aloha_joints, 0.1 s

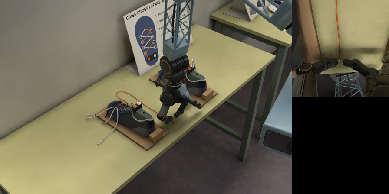R joints 5 59 -2 118 17 4 85, 574 -70 23, -1 -1 -100, -31 -95 2, 13, tips 0 -19 158, 30 124 157, 0 17 160, -30 125 157. Torso joints 694. Base. Camera 60 969 1087, 41 -66 -63, -86 -52 -2
[0.090, 1.023, -0.043, 2.055, 0.296, 0.074, 1.482, 0.08, 0.000, -0.019, 0.158, 0.030, 0.124, 0.157, 0.000, 0.017, 0.160, -0.030, 0.125, 0.157, 0.694, 0.000, 0.000, 0.000]

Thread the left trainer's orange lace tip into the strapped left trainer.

[0.088, 1.057, -0.043, 2.018, 0.299, 0.076, 1.480, 0.08, 0.000, -0.019, 0.158, 0.030, 0.124, 0.157, 0.000, 0.017, 0.160, -0.030, 0.125, 0.157, 0.694, 0.000, 0.000, 0.000]
